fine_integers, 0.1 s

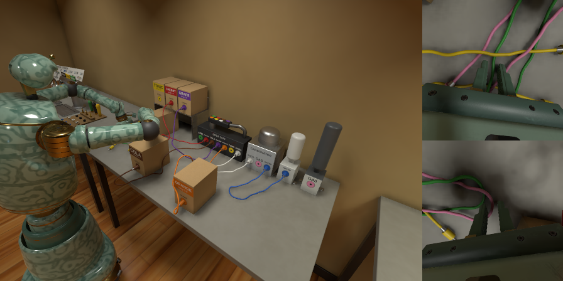R 563 -126 36, 6 1 -100, 42 -91 2, 20. L 555 77 25, 13 -27 -95, -90 -44 0, 18. Base. Camera -90 -1056 732, 69 51 -51, 61 -79 4
56288,-12593,3576,30627,6801,967,2018,55518,7651,2476,25025,-15657,3931,1847,0,0,0

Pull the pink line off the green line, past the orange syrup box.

56269,-12586,3155,30630,6807,968,2017,55597,7499,2108,25028,-15664,3941,1847,2,14,1
